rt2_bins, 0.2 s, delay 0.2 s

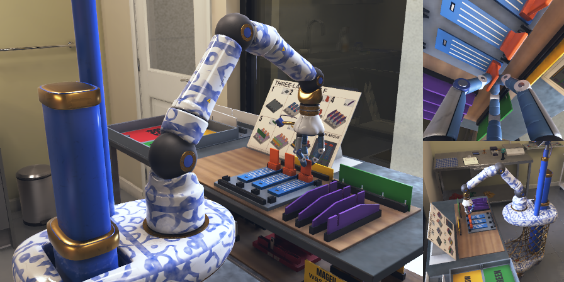R 555 43 95, -2 -1 -100, 100 1 -2, 5, tips 0 -12 147, 7 6 147, -6 7 147. Base. Camera -420 -849 553, 55 79 -29, 82 -58 -2

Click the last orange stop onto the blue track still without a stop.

0 127 127 139 127 127 130 222 128 121 128 134 131 128 121 131 128 128 128 128
